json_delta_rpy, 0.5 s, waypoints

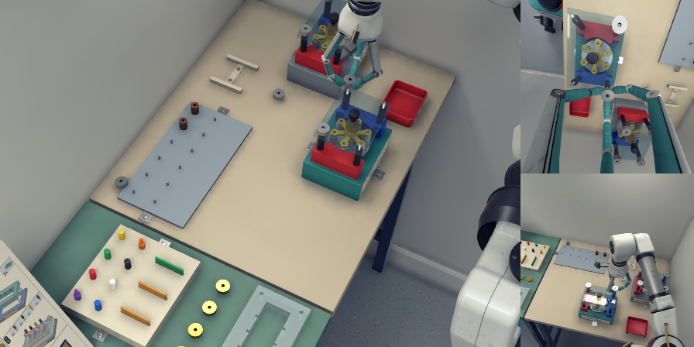R 480 -359 165, 1 -2 -100, 96 -29 2, 20, tips 0 -15 198, 14 9 199, -15 8 199. Base. Camera 48 793 1439, 29 -53 -80, -85 -52 4

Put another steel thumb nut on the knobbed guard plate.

{"arm": {"position": {"x": 0.1, "y": 0.4, "z": -13.7}, "rotation": {"roll": -0.6, "pitch": -0.8, "yaw": -0.4}, "grip": 0.03, "thumb": {"thumb_x": 0.0, "thumb_y": 15.7, "thumb_z": -5.7}, "index": {"index_x": -22.5, "index_y": -11.6, "index_z": -9.0}, "middle": {"middle_x": 24.3, "middle_y": -13.9, "middle_z": -10.1}}, "base": {"forward": 0.0, "left": 0.1, "turn_left": 0.0}}
